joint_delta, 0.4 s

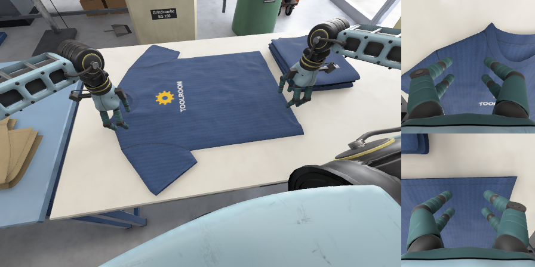R joints 13 98 -27 102 -85 75 24, 387 -496 75, 0 0 -100, -96 27 0, 54, tips 19 -35 131, 19 35 131, -19 35 131, -19 -35 131. L joints 91 20 -101 75 -86 80 39, 536 75 74, 0 0 -100, 96 -27 0, 54, tips 19 35 131, 19 -35 131, -19 -35 131, -19 35 131. Torso joints 678. Base. Camera 116 -29 542, 47 -21 -86, -40 -92 0

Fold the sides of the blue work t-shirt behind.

R498500496497501493489501i500501500m500501500r500499500 L498503498502496493510501t500500500i500499500m500499500r500501500
